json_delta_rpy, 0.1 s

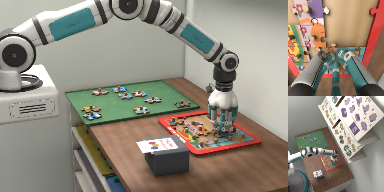R 738 -63 796, 0 0 -100, 60 -80 0, 6, tips 0 -10 146, 10 -3 147, 7 9 147, -7 9 147, -10 -3 146. Base. Camera -9 -1254 1423, 33 88 -34, 93 -36 0

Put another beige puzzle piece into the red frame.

{"arm": {"position": {"x": 0.1, "y": 0.0, "z": -1.7}, "rotation": {"roll": 0.0, "pitch": 0.0, "yaw": -0.2}, "grip": 0.05}}
